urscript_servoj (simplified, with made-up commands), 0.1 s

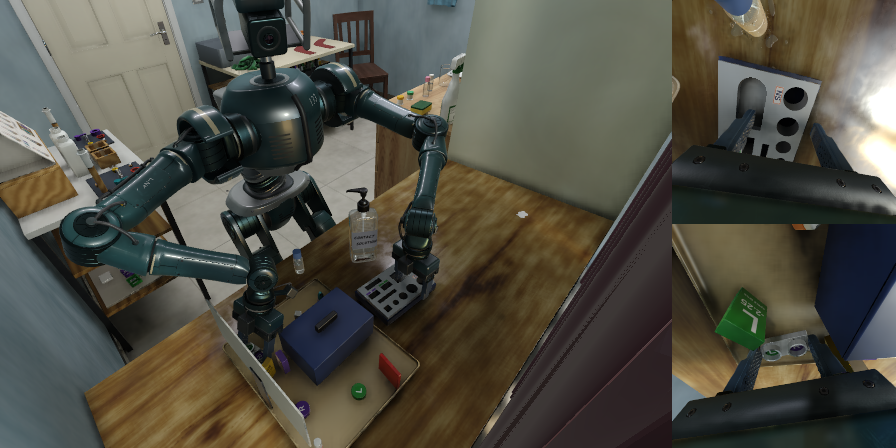R joints 91 69 -123 121 -122 78 -39, 350 -374 24, 5 -34 -94, 98 18 -1, 65. L joints 81 10 -100 72 -96 76 147, 505 16 39, 1 0 -100, 99 -11 1, 78. Torso joints 348. Base. Camera 799 -509 744, -56 52 -65, 71 71 -5
right: servoj([1.5864, 1.1978, -2.1542, 2.1101, -2.1219, 1.3592, -0.6788])
right: rq_move(104)
left: servoj([1.4069, 0.1827, -1.7398, 1.2559, -1.6717, 1.3297, 2.5593])
left: rq_move(75)
set_torso([0.348])
set_base([0.000, 0.000, 0.0000])

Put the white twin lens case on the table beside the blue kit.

right: rq_move(110)
set_base([0.000, 0.000, -0.0001])
